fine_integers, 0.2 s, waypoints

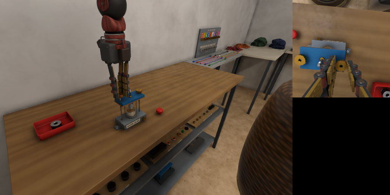R 524 358 162, 0 0 -100, -39 92 0, 24. Camera 52 501 409, 77 -42 -49, -47 -88 1
52365,35833,16240,-6162,30770,-34,2353

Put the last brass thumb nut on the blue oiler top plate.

52394,36001,16154,-6159,30771,-33,961
